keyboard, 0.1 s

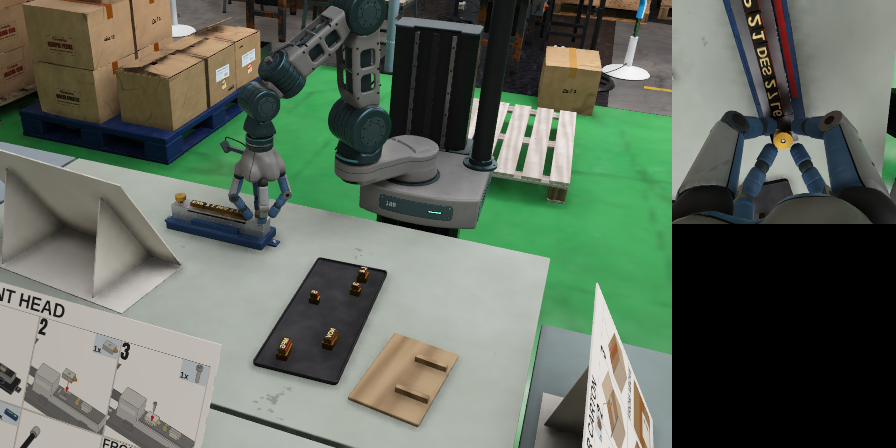R -143 775 1386, -1 100 0, 98 0 22, 33, tips 0 -26 158, 26 0 157, 0 26 157, -26 0 157. Base. Camera 1703, 2 50 87, 100 -4 0

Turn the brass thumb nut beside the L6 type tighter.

> x6 thumb 0 5 0 index -4 0 0 middle 0 -5 0 ring 4 0 0
